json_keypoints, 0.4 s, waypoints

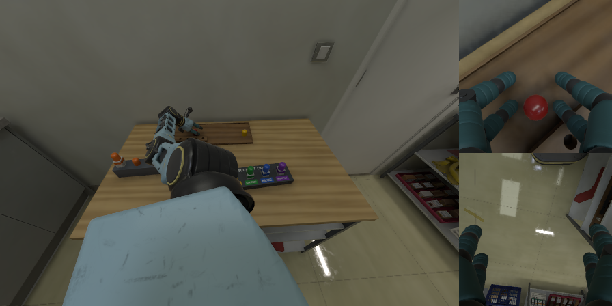R 411 -181 274, 0 0 -100, 0 100 0, 112, tips 19 -66 131, 19 66 131, -19 66 131, -19 -66 131. L 78 832 43, 51 39 -77, 61 -79 0, 41, tips 19 28 131, 19 -29 131, -19 -28 131, -19 28 131. Base. Head 74 47. Camera 73 78 619, 18 65 -74, 96 -27 0
{"right": {"points": [411.4, -180.7, 393.6, 411.1, -246.7, 273.6, 411.2, -115.0, 273.5], "thumb": [18.6, -65.8, 131.2], "index": [18.6, 65.7, 131.2], "middle": [-18.6, 65.7, 131.2], "ring": [-18.6, -65.7, 131.2]}, "left": {"points": [16.8, 785.3, 134.7, 96.5, 807.9, 42.7, 59.4, 856.1, 42.5], "thumb": [18.6, 28.3, 131.3], "index": [18.6, -28.8, 130.9], "middle": [-18.6, -28.3, 131.1], "ring": [-18.6, 28.4, 131.0]}, "base": [0.0, 0.0, 0.000], "head": [1.295, 0.825]}

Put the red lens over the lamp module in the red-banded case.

{"right": {"points": [411.1, -180.8, 393.6, 410.9, -246.7, 273.7, 410.9, -115.0, 273.6]}, "left": {"points": [16.9, 784.2, 135.4, 93.9, 810.4, 43.5, 62.4, 851.4, 43.3], "thumb": [18.6, 23.3, 131.3], "index": [18.6, -23.8, 130.9], "middle": [-18.6, -23.3, 131.1], "ring": [-18.6, 23.4, 131.0]}, "head": [1.292, 0.824]}
